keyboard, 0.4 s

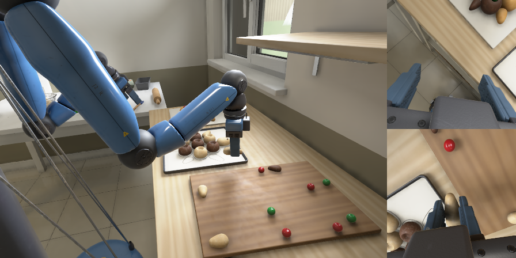R 116 372 610, 4 100 2, -22 3 -98, 25. L -310 286 972, 35 85 39, 74 0 -67, 94. Base. Camera 459, -3 43 90, 100 6 0

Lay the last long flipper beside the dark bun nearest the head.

R> a38 f9 w63 k1 e25 j2 x1
